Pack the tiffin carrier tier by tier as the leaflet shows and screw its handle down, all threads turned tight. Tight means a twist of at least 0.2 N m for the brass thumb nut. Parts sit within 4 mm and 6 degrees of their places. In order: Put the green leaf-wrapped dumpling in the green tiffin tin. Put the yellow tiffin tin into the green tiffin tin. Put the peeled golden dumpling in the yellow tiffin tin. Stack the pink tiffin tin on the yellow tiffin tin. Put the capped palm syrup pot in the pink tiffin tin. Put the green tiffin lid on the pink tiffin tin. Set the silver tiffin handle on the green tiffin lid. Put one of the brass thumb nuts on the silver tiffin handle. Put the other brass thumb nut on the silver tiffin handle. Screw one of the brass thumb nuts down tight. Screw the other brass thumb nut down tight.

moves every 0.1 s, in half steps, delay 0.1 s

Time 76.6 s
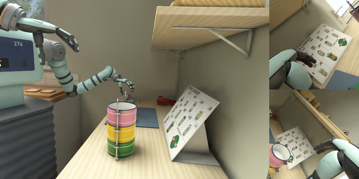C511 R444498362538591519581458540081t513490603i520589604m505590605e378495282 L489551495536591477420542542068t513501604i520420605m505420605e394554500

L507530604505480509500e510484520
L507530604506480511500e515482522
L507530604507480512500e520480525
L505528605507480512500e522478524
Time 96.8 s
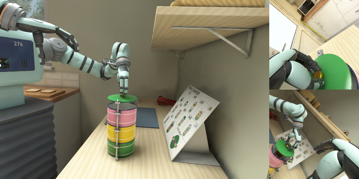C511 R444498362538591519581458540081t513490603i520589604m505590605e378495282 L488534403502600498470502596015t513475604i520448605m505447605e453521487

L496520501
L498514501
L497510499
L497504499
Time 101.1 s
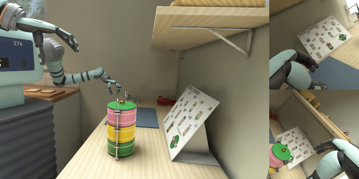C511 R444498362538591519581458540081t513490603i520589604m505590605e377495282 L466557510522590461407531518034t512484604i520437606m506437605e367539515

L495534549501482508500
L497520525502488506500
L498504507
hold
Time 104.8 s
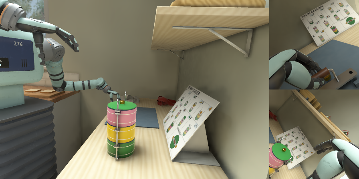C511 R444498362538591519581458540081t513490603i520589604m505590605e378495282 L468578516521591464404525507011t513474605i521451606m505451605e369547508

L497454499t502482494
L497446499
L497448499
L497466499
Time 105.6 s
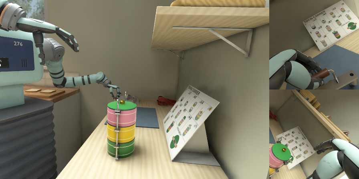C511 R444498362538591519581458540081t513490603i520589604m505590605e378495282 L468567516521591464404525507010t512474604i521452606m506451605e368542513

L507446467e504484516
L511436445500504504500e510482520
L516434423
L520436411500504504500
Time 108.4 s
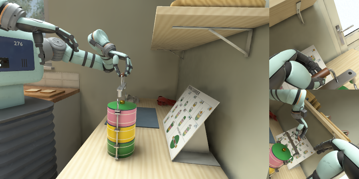C511 R444498362538591519581458540081t513490603i520589604m505590605e377494282 L488513403516592463402519506010t514475604i521452606m506452605e457508489

L498504501495512498500
L497502503497514497500
L497502503497512497500t502482494m499506497
L497502503
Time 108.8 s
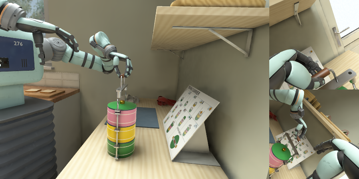C511 R444498362538591519581458540081t513490603i520589604m505590605e377495282 L489514403514591460403521512010t514475604i520452606m506452605e455510491

L496504501
L497506499
L497508499
L497512499
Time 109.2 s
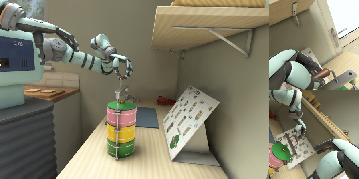C511 R444498362538591519581458540081t513490603i520589604m505590605e377495282 L489516403514590459403522515010t513475604i520452606m505452605e454512493

L496514501
L496510501
hold
hold
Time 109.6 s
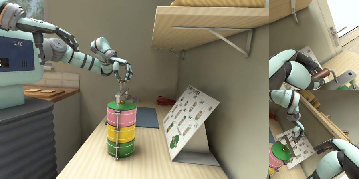C511 R444498362538591519581458540081t513490603i520589604m505590605e377495282 L488519403514590459403522514010t513475604i520452606m505452605e453514493

hold
L498512501
L496526501498498501500
L496524500
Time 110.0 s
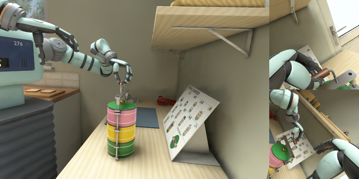C511 R444498362538591519581458540081t513490603i520589604m505590605e377495282 L489522403514590459403521514010t513475604i520452606m505452605e452515493

L497516499
L498512501
L496510501
hold
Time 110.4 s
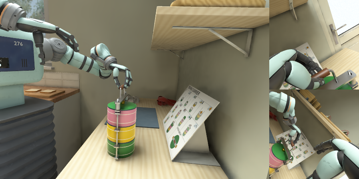C511 R444498362538591519581458540081t513490603i520589604m505590605e377495282 L488526403514590458403521513010t513475604i520452606m505452605e450519494

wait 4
L498498501
L496498501
hold
Lt502482494
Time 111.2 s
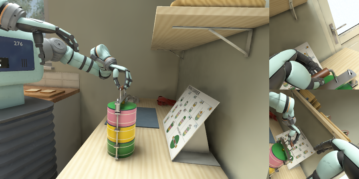C511 R444498362538591519581458540081t513490603i520589604m505590605e377495282 L488527403514590458403521513010t513474604i520452606m505452605e450519494

hold
Lt501486496i498509497m500505498
Lt500495499i499503499m500502499
Lt500501500i500499500m500499500
Lt500501500i500499500m500499500
Lt500502500i500498500m500498500
Lt500502500i500498500m500498500
L497498499t500505500i500493500m500494500
Lt500507500i500489499m500491500
Lt500504500i499491499m500492500
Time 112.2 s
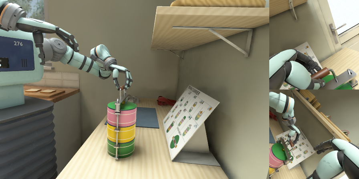C511 R444498362538591519581458540081t513490603i520589604m505590605e377495282 L488527403514590458403521513018t513478605i521448606m505448605e450519494

hold
Li500499500m500497500
hold
hold
hold
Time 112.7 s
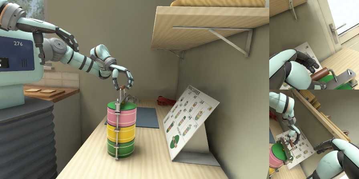C511 R444498362538591519581458540081t513490603i520589604m505590605e377495282 L488527403514590458403521513030t513482605i520439605m505439605e450519494

L499470503t500505500i500495500m500495500
L499446509502502499500
L501456542505512496500
L502482578507520491500
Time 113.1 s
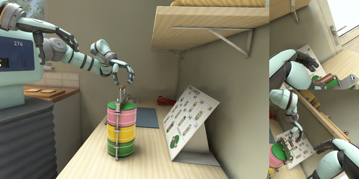C511 R444498362538591519581458540081t513490603i520589604m505590605e377495282 L488520405514590459404522516038t513486605i520435605m505435605e452516494

L500510596509522490500
L499532599510520492500e416492589
L498544597511518494500e413496576
L497548593511516494500
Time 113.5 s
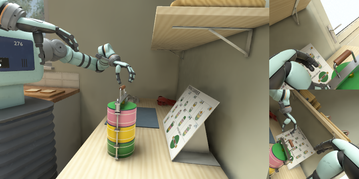C511 R444498362538591519581458540081t513490603i520589604m505590605e377495282 L489524426513592463409526532040t512487605i520434605m505434605e437511514

L495548589511516496500
L493550590513516495500
L492550591514516497500e428492536
L490550592515514499500
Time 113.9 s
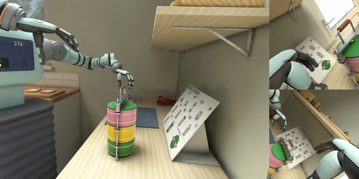C511 R444498362538591519581458540081t513490603i520589604m505590605e377495282 L488536447513594469415526546040t512487605i520434605m505434605e418508527

L490550592515514499500
L489550590513514500500
L487550590513514501500e453506511
L487550590516514503500e461518504
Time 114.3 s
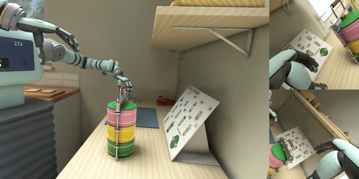C511 R444498362538591519581458540081t513490603i520589604m505590605e378495282 L486547467510597477421522557040t512487605i520434605m505434605e405507532

L487548590516514503500e467518502
L484548589516514503500
L484550589517512504500
L484550589517512506500
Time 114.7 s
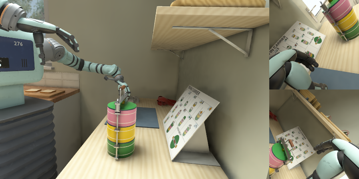C511 R444498362538591519581458540081t513490603i520589604m505590605e377495282 L484559488507599486427514567040t512487605i520434605m505434605e397511533

L483550585515512507500
L485550578515510507500
L488546560513508506500
L491538538510506503500
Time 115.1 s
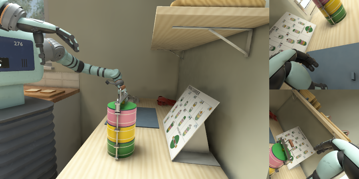C511 R444498362538591519581458540081t513490603i520589604m505590605e378495282 L481571507501600496432504573040t512487605i520434605m505434605e395514532

L494520517507504502500
hold
hold
L497496499
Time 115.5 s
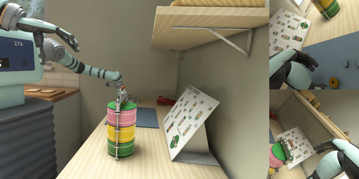C511 R444498362538591519581458540081t513490603i520589604m505590605e377495282 L480575511500600500434500575040t512487605i520434605m505434605e396516531

L497500499
L497518499
L499536498
L499546498
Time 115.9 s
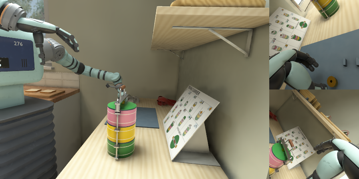C511 R444498362538591519581458540081t513490603i520589604m505590605e378495282 L480579511500600500434500575040t512487605i520434605m505434605e396517530

L497550499
L497544499
L497532499
L497526499
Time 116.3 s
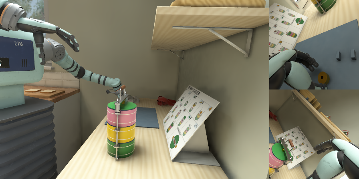C511 R444498362538591519581458540081t513490603i520589604m505590605e377495282 L480590511500600500434500575040t512487605i520434605m505434605e397525527

L497520499
L497510499
hold
hold
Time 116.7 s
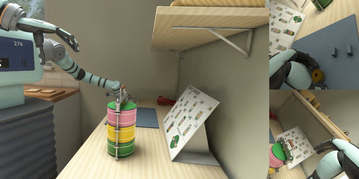C511 R444498362538591519581458540081t513490603i520589604m505590605e378495282 L480594511500600500434500575040t512487605i520434605m505434605e398528525

L497496499t500495500i500503500m500503500
Lt500493500i500509500m500508500
Li500511500m500511500
Lt500495500i500506500m500505500
Lt500495500i500504500m500505500
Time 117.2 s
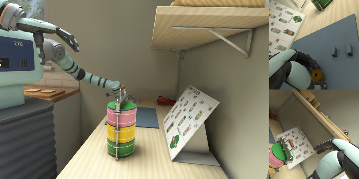C511 R444498362538591519581458540081t513490603i520589604m505590605e378495282 L480594511500600500434500575026t513481605i520443606m505442605e398528525

Lt500498500m501500500
Lt500496499i499504499m500503499
Lt501493498i499505499m500504499
L497494499t501490497i499506498m500505498
L497480499
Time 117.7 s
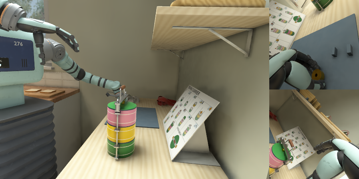C511 R444498362538591519581458540081t513490603i520589604m505590605e378495282 L480594511500600500434500575021t513479605i520445605m505444605e398528525

L497466499t501490497i499506498m500506498
L497462499
L497466499t501490498
L497478499i499505499
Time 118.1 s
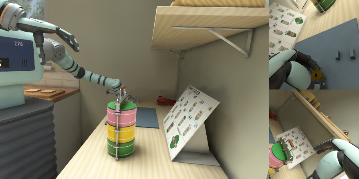C511 R444498362538591519581458540081t513490603i520589604m505590605e377495282 L480589511500600500434500575020t513478604i520446605m506445605e397524527

hold
hold
hold
L506474481
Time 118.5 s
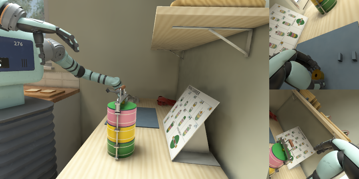C511 R444498362538591519581458540081t513490603i520589604m505590605e378495282 L480586511500600500434500575020t513478604i520446605m506445605e397523528

L512450459497500499500
L518438440t501491498m499504499
L524432427497500499500i500504499
L525430420497500497500
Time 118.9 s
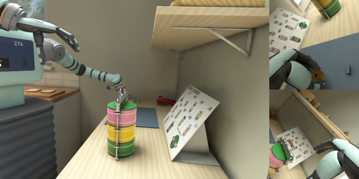C511 R444498362538591519581458540081t513490603i520589604m505590605e377495282 L483578503500600499434501575020t513478604i520446605m505445605e399519529

L526430415495500498500
L525432414t500492498
L525434414497500499500
L523432412497500499500t500493498
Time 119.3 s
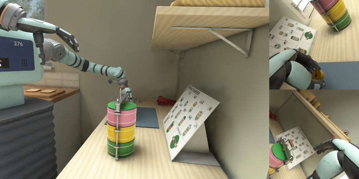C511 R444498362538591519581458540081t513490603i520589604m505590605e378495282 L489564485501600497434503575020t513478604i520446605m505445605e407511530

L522432411496500500500
L520434411i499503499
L517436410497500499500t501491498i499504499
L517436408t501490498m500505498
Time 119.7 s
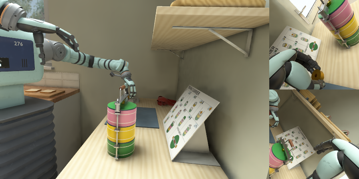C511 R444498362538591519581458540081t513490603i520589604m505590605e377495282 L495550465501600496434504575020t512478604i520447605m505445605e420503527

L516438406497498499500t501489498i499505499e561498464
L512438406m500506498e563506457
L509440405
L504442402t501491498m500505498
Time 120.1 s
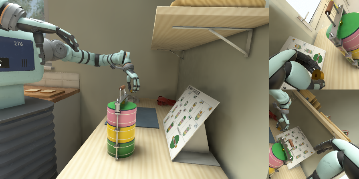C511 R444498362538591519581458540081t513490603i520589604m505590605e378495282 L498537445502600495433505574019t512478604i520447605m505445605e434501519

L501444399499498498500t501493499i500504499m500504499
L494448400t501495499i500503499m500503499
L488450400500498500500t501496499i500502499
L481456398501496502500t501497499m500502499
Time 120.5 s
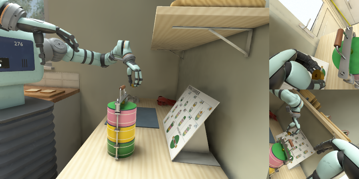C511 R444498362538591519581458540081t513490603i520589604m505590605e378495282 L499526423502600495432505573020t512478605i520447605m505445605e449501505

L475462398i499501500
L466472398502496499500t500494499i499502500e545496410
L456488401504496500500t501490498i499504499m500504499e538498409
L450514414503496501500t501489498i499505499e525508420
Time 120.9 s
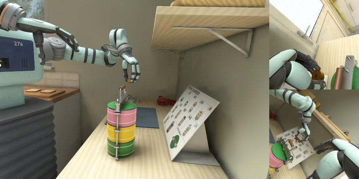C511 R444498362538591519581458540081t513490603i520589604m505590605e378494282 L494518400501600497430503571021t513479604i520446606m505445605e461498487

L452536430503496501500m500505499
L466548460t500492498m500505498
L484548487t500494499i500504499
L494528502t500496499i500503499m500504499
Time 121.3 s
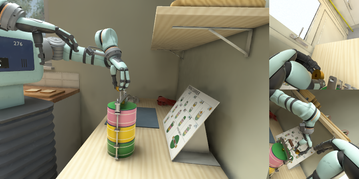C511 R444498361538591519581458540081t513490603i520589604m505590605e378494282 L485525385500600500428500569020t513478604i520446606m505445606e464502473

L497508503t500496499i500502499m500502499
Lt500497499
L498496501
Lt500495499
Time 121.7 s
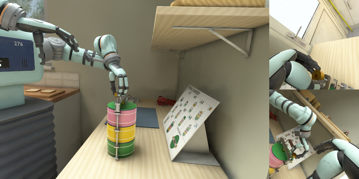C511 R444498362538591519581458540081t513490603i520589604m505590605e377494282 L485530385500600500428500569021t513479605i520447605m505445605e464504473

Lt500491499i499503500m500504499
L499498503t501488497i499504499m500505498
L500502504
L500506504t501492498
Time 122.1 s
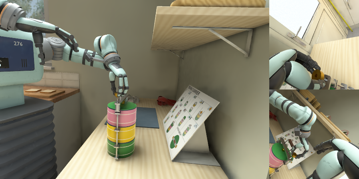C511 R444498362538591519581458540081t513490603i520589604m505590605e377495282 L485530385500600500428500569020t512478605i520447606m505445605e463504474

L499506503t500494499m500504499
L499504503t500495499i500503499
L496504501
L496502501
